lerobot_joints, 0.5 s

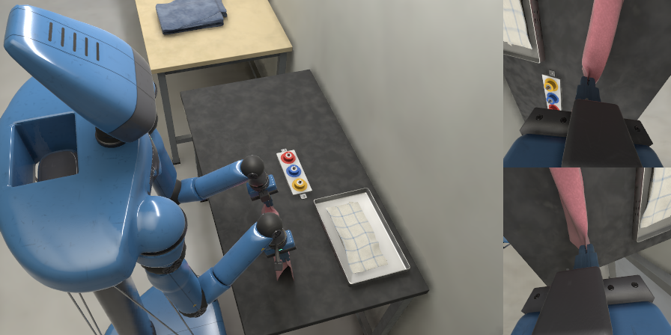R joints -19 2 126 -6 -113 -71, 445 -112 135, 27 -1 -96, 96 -6 27, 3. L joints -18 3 124 -4 -111 -77, 457 108 133, 28 -2 -96, -96 5 -28, 2. Torso joints 732. Base. Camera 125 -770 1508, 18 59 -78, 96 -27 2
{"right_j1.pos": -19.4, "right_j2.pos": 1.7, "right_j3.pos": 125.9, "right_j4.pos": -6.4, "right_j5.pos": -112.7, "right_j6.pos": -70.6, "right_grip.pos": 3, "left_j1.pos": -18.1, "left_j2.pos": 2.9, "left_j3.pos": 124.2, "left_j4.pos": -4.3, "left_j5.pos": -111.3, "left_j6.pos": -77.0, "left_grip.pos": 3, "t1.pos": 732.4, "forward.pos": 0.0, "left.pos": 0.0, "turn_left.pos": 0.0}

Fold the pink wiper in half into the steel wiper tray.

{"right_j1.pos": -19.8, "right_j2.pos": 5.1, "right_j3.pos": 131.4, "right_j4.pos": -10.4, "right_j5.pos": -112.7, "right_j6.pos": -73.0, "right_grip.pos": 0, "left_j1.pos": -18.9, "left_j2.pos": 6.4, "left_j3.pos": 129.5, "left_j4.pos": -7.2, "left_j5.pos": -111.1, "left_j6.pos": -78.5, "left_grip.pos": 0, "t1.pos": 732.3, "forward.pos": 0.0, "left.pos": 0.1, "turn_left.pos": 0.0}
